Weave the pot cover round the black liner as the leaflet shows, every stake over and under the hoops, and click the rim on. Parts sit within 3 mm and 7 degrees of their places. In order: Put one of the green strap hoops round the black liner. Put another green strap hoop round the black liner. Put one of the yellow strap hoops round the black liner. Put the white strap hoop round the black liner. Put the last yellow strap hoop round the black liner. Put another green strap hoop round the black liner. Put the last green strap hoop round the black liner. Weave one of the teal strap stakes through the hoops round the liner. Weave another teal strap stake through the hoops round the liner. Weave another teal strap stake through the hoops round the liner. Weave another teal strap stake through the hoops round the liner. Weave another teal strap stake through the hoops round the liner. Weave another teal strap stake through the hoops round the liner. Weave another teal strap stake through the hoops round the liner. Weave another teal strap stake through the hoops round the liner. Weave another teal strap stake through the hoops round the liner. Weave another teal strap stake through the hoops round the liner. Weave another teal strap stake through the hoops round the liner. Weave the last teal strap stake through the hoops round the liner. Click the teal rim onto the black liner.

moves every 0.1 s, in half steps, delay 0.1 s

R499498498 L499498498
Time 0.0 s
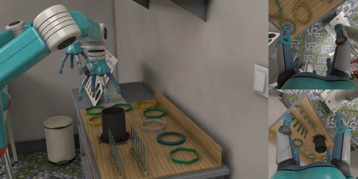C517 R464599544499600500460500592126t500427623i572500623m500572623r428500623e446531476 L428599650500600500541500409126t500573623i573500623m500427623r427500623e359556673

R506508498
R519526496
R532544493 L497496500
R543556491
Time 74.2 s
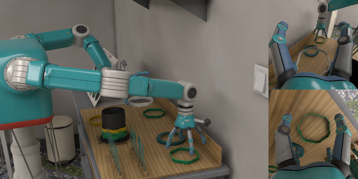C517 R541657556500600500401500487126t500428623i572500623m500572624r428500623e478583525 L495617625565514425453430446126t500579619i580500618m500415615r414500615e427565713

L409490448500512500500
L410496449500512500500
R498496501 L418498453500510500500e509488476
L442506466500508500500
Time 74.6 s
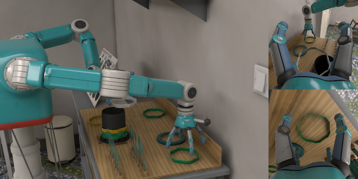C517 R541657556500600500401500487126t500428623i572500623m500572624r428500623e478583525 L478615615559514421449430450126t500579619i580500618m500415615r414500615e428562711

L467510479
L484510492
hold
hold
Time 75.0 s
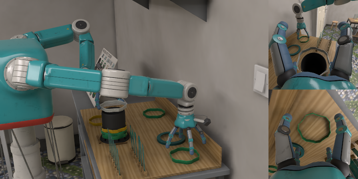C517 R541656556500600500401500487126t500428623i572500623m500572624r428500623e478583526 L470617611557514419448430451126t500579619i580500618m500415615r414500615e429562708

hold
L499508498
L496522498503500500500
L496526498
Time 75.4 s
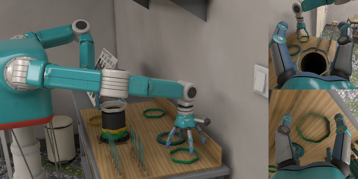C517 R541656556500600500401500487126t500428623i572500623m500572624r428500623e478583526 L469618610557514419448430451126t500579619i580500618m500415615r414500615e429563708

L497524500
L497530500
L499538498
L500548500e506544491
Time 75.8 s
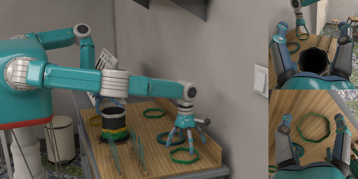C517 R541656556500600500401500487126t500428623i572500623m500572624r428500623e478583526 L469625610556515419448430451126t500579619i580500618m500415615r414500615e430568707

L497554500e504546495
L497542500e502540493
L497528500e500528497
Le500514497
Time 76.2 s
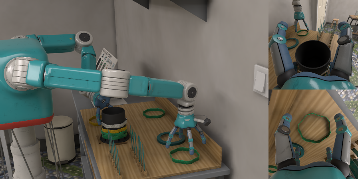C517 R541657556500600500401500487126t500428623i572500623m500572624r428500623e478583526 L469636610556515419448430451126t500579619i580500618m500415615r414500615e431577706

L497502500
hold
hold
L499496498t500502499i501500499m500504502r504500502
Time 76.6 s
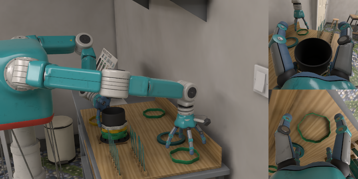C517 R541656556500600500401500487126t500428623i572500623m500572624r428500623e478583525 L469638610557515419448430451126t500579619i580500618m500415615r414500615e431579706

L499494498t500507495i507500496m500498499r499500499
L497492500t500512492i513500493m500493496r493500496
L498492501t500513491i514500492m500492495r492500495
Lm500493495r492500495
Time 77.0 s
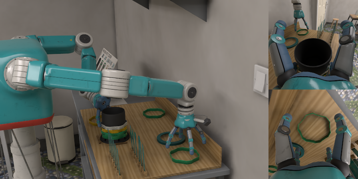C517 R541656556500600500401500487126t500428623i572500623m500572624r428500623e478583525 L469637610556515419448430451126t500585615i585500616m500412614r412500614e431578706

Lm500496497r496500497
Lr499500499
Li500500499
hold
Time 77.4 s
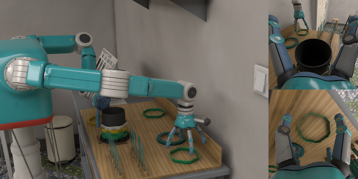C517 R541656556500600500401500487126t500428623i572500623m500572624r428500623e478583525 L469637610556515419448430451126t500594609i594500610m500406609r406500609e431578706

hold
L489490513
L479482528
L474468539501502504500
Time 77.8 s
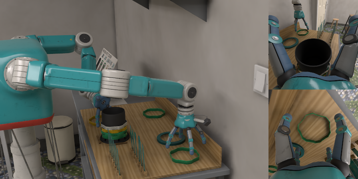C517 R541657556500600500401500487126t500428623i572500623m500572624r428500623e478583525 L469636611556515419448430451126t500594609i593500610m500405609r406500609e431578707

Re501500502 L474454546503504510500e475438543
L475450561504504522500
L474458576501504532500
L471480586493500530500
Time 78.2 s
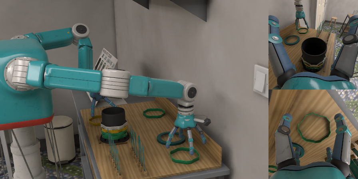C517 R541656556500600500401500487126t500428623i572500623m500572624r428500623e478583526 L464628622553522418454427450126t500594609i593500610m500405609r406500609e425565717

L471500589483494525500e425520587
L474516586477490509500e429550575
L475524583478488491500e431560565
L469526580495494479500e438540551
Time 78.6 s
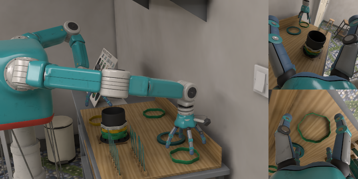C517 R541657556500600500401500487126t500428623i572500623m500572624r428500623e478583525 L458627642552522418469415457126t500594609i593500610m500405609r406500609e409567736

L464526576510500473500e447514536
L463542564517502473500
R499498498 L467556549518504474500
L477552529513504483500
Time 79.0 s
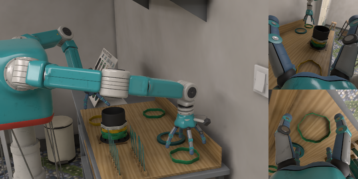C517 R541656556500600500401500487126t500428623i572500623m500572624r428500623e478583526 L451635659557514419455423454126t500594609i593500610m500405609r406500609e397574745

L488540514504502492500
L495522504502500496500
hold
L499498498
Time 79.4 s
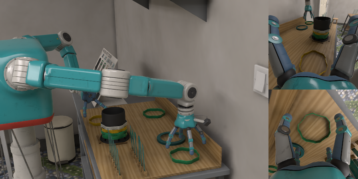C517 R541657556500600500401500487126t500428623i572500623m500572624r428500623e478583526 L448644663557514419448430451126t500594609i593500610m500405609r406500609e396580746

hold
L499500498t500499500i498500501m500504502r503500502
L501512494t500498501
L501524492500502500500t500497502
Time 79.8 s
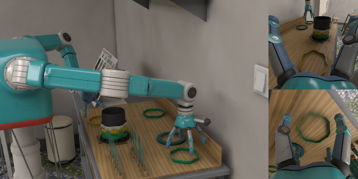C517 R541657556500600500401500487126t500428623i572500623m500572624r428500623e478583526 L448645663557514419448430451126t500594609i593500610m500406609r406500610e396580746

L501528492i496500503m500503503r504500503
L502524493t500494504i490500506m500509506r510500506e516520488
L504514492t500499501i501500500m500499500r501500500
L506504491i503500498m500498498r498500498
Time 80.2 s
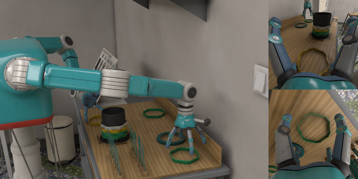C517 R541656556500600500401500487126t500428623i572500623m500572624r428500623e478583526 L449651661556514419447430452126t500590611i588500613m500411613r411500613e399585744

L502500493m500495496
Lm500497497
hold
Lm500499500
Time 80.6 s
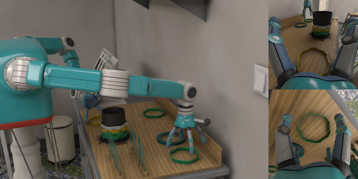C517 R541657556500600500401500487126t500428623i572500623m500572624r428500623e478583526 L450652660556514419447430452126t500590612i591500611m500410612r410500612e400586743

Lt500496503i496500502m500504503r504500503
L499498498t500495504i490500507m500505504r505500504
L499502498t500495504m500510507
Lt500495504i495500504m500506504r505500504
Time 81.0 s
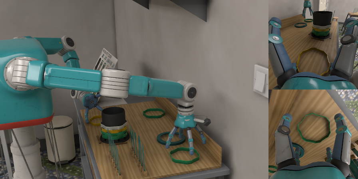C517 R541657556500600500401500487126t500428623i572500623m500572624r428500623e478583526 L450652660556514419447430452126t500588614i588500613m500412613r412500613e400586743

L498500501t500498502m500502501r501500501
L498500501t500497501i496500501m500505502r506500503
Li495500502m500506503r507500503
Lt500498500
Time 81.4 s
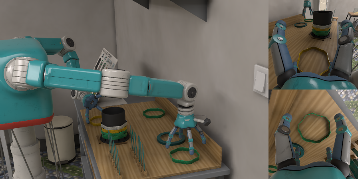C517 R541657556500600500401500487126t500428623i572500623m500572624r428500623e478583526 L450652660556514419447430452126t500583617i581500618m500415616r414500615e400587743

hold
hold
L499494498
L498476497
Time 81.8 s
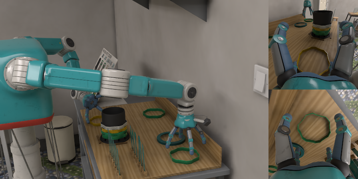C517 R541657556500600500401500487126t500428623i572500623m500572624r428500623e478583526 L450652660556514419447430452126t500581617i578500619m500415616r415500615e400587743

L501450492500498500500
L508430474500492500500e493468508
L514418455500488500500e503470500
L520412443499484498500e518470491
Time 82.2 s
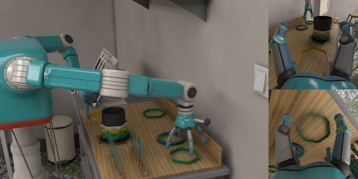C517 R541657556500600500401500487126t500428623i572500623m500572624r428500623e478583526 L451641656560514421450430449126t500581617i578500619m500415616r415500615e399580744

L520410440499482498500e535464479
L521412437500482500500e549456466
Re501498502 L521414435500482500500e560448453
L522428432500480500500e570456436
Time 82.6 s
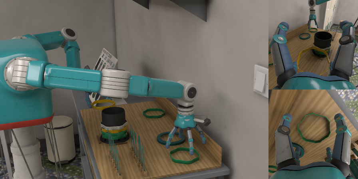C517 R541656556500600500401500487126t500428623i572500623m500572624r428500623e478583526 L457622643570514430456430443126t500581617i578500619m500415616r415500615e409570736

L525448427500478500500e578468420
L529470419500476500500
L532488412500472500500
L532504409500472500500
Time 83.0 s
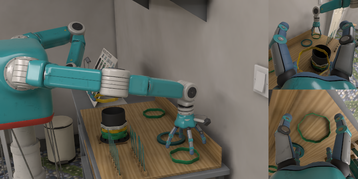C517 R541656556500600500401500487126t500428623i572500623m500572624r428500623e478582526 L462613628579514440465430438126t500581617i578500619m500415616r415500615e422567722

L529512414500474500500
L519518439498480501500
L509518466500488500500
L502510486
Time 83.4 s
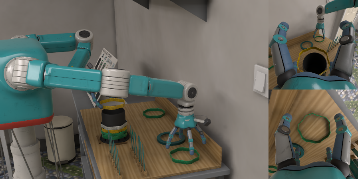C517 R541657556500600500401500487126t500428623i572500623m500572624r428500623e478583526 L468615611589514456477430432126t500581617i578500619m500415616r415500615e434575698

L499502496500500500500
hold
hold
hold
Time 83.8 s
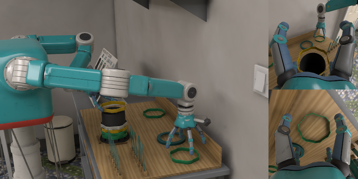C517 R541657556500600500401500487126t500428623i572500623m500572624r428500623e478583526 L469617609589514458479430432126t500581617i578500619m500415616r415500615e434577695

hold
hold
hold
hold
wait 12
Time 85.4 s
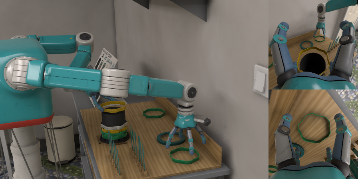C517 R541657556500600500401500487126t500428623i572500623m500572624r428500623e478583526 L469617610589514458479430432126t500581617i578500619m500415616r415500615e434577696

hold
hold
hold
hold
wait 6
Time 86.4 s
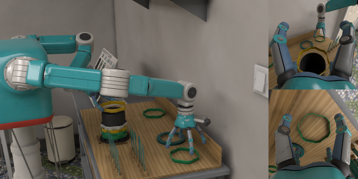C517 R541657556500600500401500487126t500428623i572500623m500572624r428500623e478583526 L469617609589514458479430432126t500581617i578500619m500415616r415500615e434577696

hold
hold
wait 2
L497508502501498502500
L497518502502498503500
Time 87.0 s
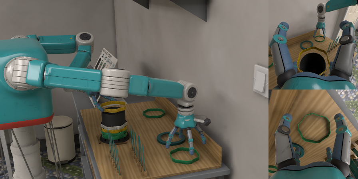C517 R541657556500600500401500487126t500428623i572500623m500572624r428500623e478583526 L469617610590514458479430432126t500581617i578500619m500415616r415500615e434577696

L497520502502498503500
L497520500
L499524498
L499528498
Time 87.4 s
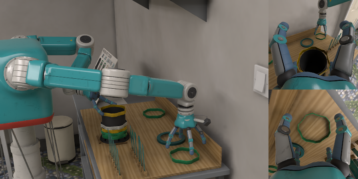C517 R541657556500600500401500487126t500428623i572500623m500572624r428500623e478583526 L469623610590516459481431431126t500581617i578500619m500415616r415500615e434581695

L497536500
L498542501
L497534500
L497522500
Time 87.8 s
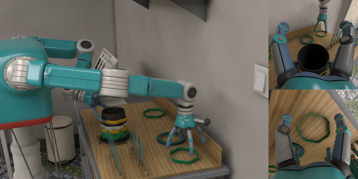C517 R541657556500600500401500487126t500428623i572500623m500572624r428500623e478583526 L469631610590516459481431431126t500581617i578500619m500415616r415500615e434586694

L497510500
hold
hold
hold
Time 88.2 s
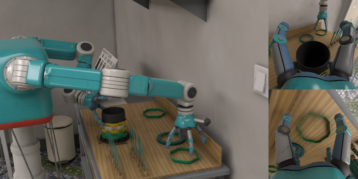C517 R541657556500600500401500487126t500428623i572500623m500572624r428500623e478583526 L468634610590516459481431431126t500581617i578500619m500415616r415500615e434588693

hold
hold
hold
hold
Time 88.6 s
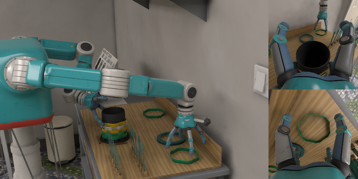C517 R541657556500600500401500487126t500428623i572500623m500572624r428500623e478583526 L468634610590516459481431431126t500581617i578500619m500415616r415500615e434588693

hold
hold
hold
L500496500r505500503
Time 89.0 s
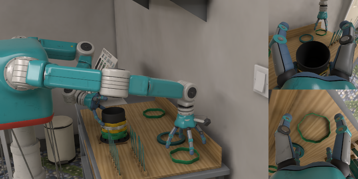C517 R541657556500600500401500487126t500428623i572500623m500572624r428500623e478583526 L468634610590516459481431431126t500581617i578500619m500415616r415500615e434588693

L500494500t500503498i504500498m500502501r502500501
L499492498t500508495i511500494m500495497r495500498
Lt500512492i515500491m500491494r492500495
L497494500i513500492m500491494r492500495
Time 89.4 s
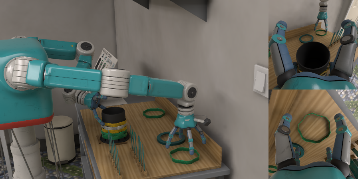C517 R541657556500600500401500487126t500428623i572500623m500572624r428500623e478583526 L469633610590516459481431431126t500586614i584500616m500413614r412500614e434588693

hold
hold
Lm500499499
hold
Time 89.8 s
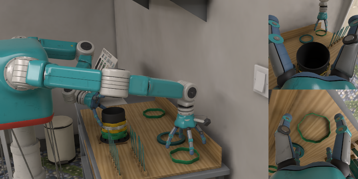C517 R541657556500600500401500487126t500428623i572500623m500572624r428500623e478583526 L469632610590516459481431431126t500594609i594500610m500406609r406500610e434587693

hold
L485492506
L469484513
L465462513e501476512
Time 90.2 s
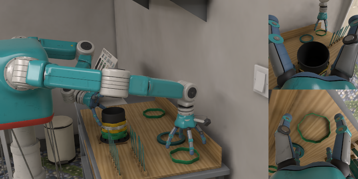C517 R541657556500600500401500487126t500428623i572500623m500572624r428500623e478583526 L467632611590516459481431431126t500594609i594500610m500406609r406500610e434587694

L472440513e502456513
L493430515
L517434523500498500500
L543458545500494500500
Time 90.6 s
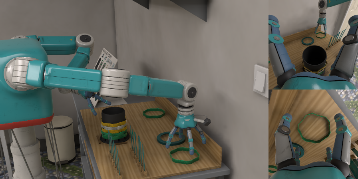C517 R541656556500600500401500487126t500428623i572500623m500572624r428500623e478583526 L463619615590517459481431430126t500594609i594500610m500406609r406500610e434579698

L562482564499490498500
L572494571499490498500
L573498573499490498500
L572498574502490499500
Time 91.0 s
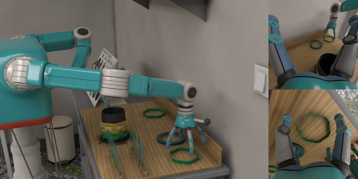C517 R541657556500600500401500487126t500428623i572500623m500572624r428500623e478583526 L478616628592516465486430430126t500594609i594500610m500406609r406500610e430572709

L572498574500490500500
L573496573499490498500
L571498572499490498500
L568502572500490500500
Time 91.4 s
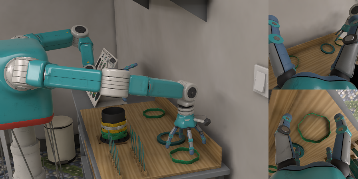C517 R541657556500600500401500487126t500428623i572500623m500572624r428500623e478583526 L497616647595515473491430429126t500594609i594500610m500406609r406500610e424570719

L564508570500490500500
L556522566500490500500
L545540561500490500500e498530504
L536558558500490497500e500544500
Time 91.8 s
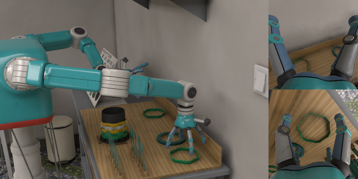C517 R541656556500600500401500487126t500428623i572500623m500572624r428500623e478583526 L509620660597515480496430429126t500594609i594500610m500406609r406500610e423572721

L525570554499490498500
L517576550500490500500
L515572544500492500500
L509558528500494500500
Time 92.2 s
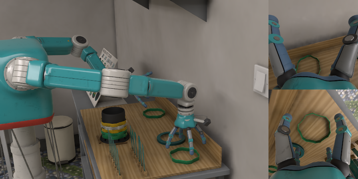C517 R541657556500600500401500487126t500428623i572500623m500572624r428500623e478583526 L515636672598514487501430429126t500594609i594500610m500406609r406500610e422583721

L502540513
L500518503
L497504500
hold
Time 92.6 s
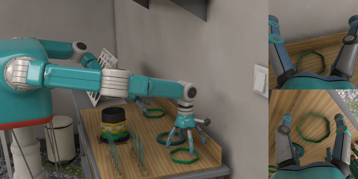C517 R541656556500600500401500487126t500428623i572500623m500572624r428500623e478583526 L516644674598514489502430429126t500594609i594500610m500406609r406500610e422591720

hold
R494516499
R492534499
R492538499
R493532500
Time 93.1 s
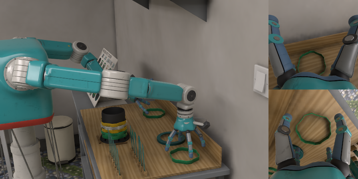C517 R540661556500600500401500487126t500428623i572500623m500572624r428500623e478585526 L516644674598514489502430429126t500594609i594500610m500406609r406500610e422591720

R494526499 L498496501
R497518500
R499510498
hold
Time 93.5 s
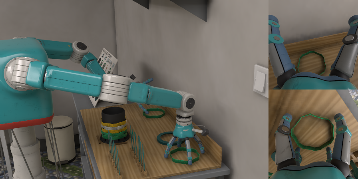C517 R539667556500600500401500487126t500428623i572500623m500572624r428500623e478588527 L516644674598514489502430429126t500594609i594500610m500406609r406500610e422591720

hold
hold
Rt500509500i492500500m500492500r509500500
Rt500513500i488500500m500489500r512500500
Rt500512500i489500500m500489500r512500500
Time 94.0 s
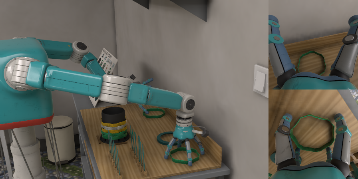C517 R539668556500600500401500487126t500429623i571500623m500571624r430500623e478589527 L516644674598514489502430429126t500594609i594500610m500406609r406500610e422591720

Rt500508500i490500499m500490499r511500499
Rt500506500i502500500m500497499r499500500
Rt500499500m500501499
Rt500497501i492500502m500496501r508500502
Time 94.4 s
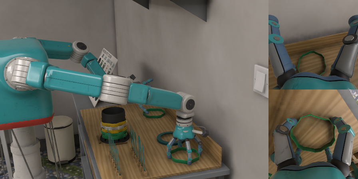C517 R539668556500600500401500487105t500441623i563500622m500559623r438500622e478589527 L516644674598514489502430429126t500594609i594500610m500406609r406500610e422591720

Rt500497501m500493501r510500501
Rt500501501i488500501m500492501r512500501
hold
Ri490500501r510500501
